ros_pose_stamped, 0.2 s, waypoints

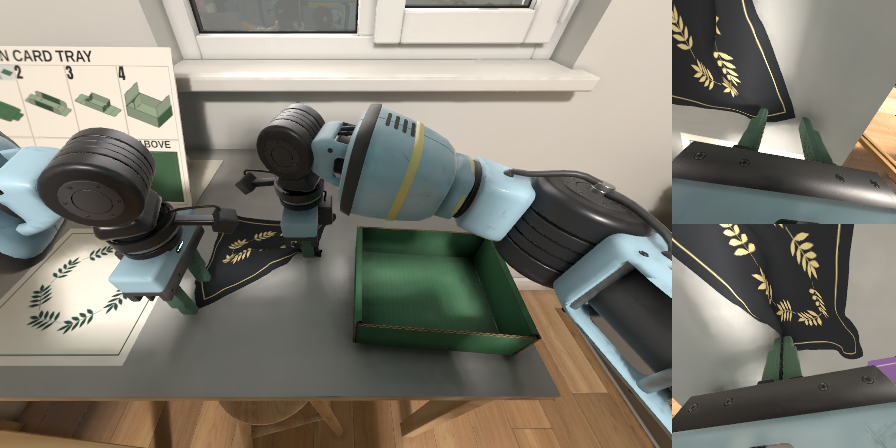R 529 49 793, 0 -1 -100, 100 0 0, 2. L 438 213 806, 1 0 -100, -100 -1 -1, 45. Base. Head 0 46. Camera 240 0 1154, 70 0 -72, 0 -100 0
right_pose: {position: {x: 0.5290, y: 0.0494, z: 0.7931}, orientation: {x: 0.707, y: 0.707, z: -0.002, w: 0.002}}
right_gripper: {position: 0.0018}
left_pose: {position: {x: 0.4376, y: 0.2134, z: 0.8062}, orientation: {x: -0.709, y: 0.705, z: -0.003, w: 0.001}}
left_gripper: {position: 0.0447}
base: {forward: 0.0000, left: 0.0000, turn_left: 0.000}
head: {pan: -0.001, tilt: 0.799}

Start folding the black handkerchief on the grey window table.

right_pose: {position: {x: 0.5300, y: 0.0491, z: 0.7890}, orientation: {x: 0.708, y: 0.706, z: -0.003, w: 0.003}}
right_gripper: {position: 0.0000}
left_pose: {position: {x: 0.4303, y: 0.2119, z: 0.7995}, orientation: {x: -0.709, y: 0.705, z: -0.003, w: 0.001}}
left_gripper: {position: 0.0263}
base: {forward: 0.0002, left: 0.0000, turn_left: 0.000}
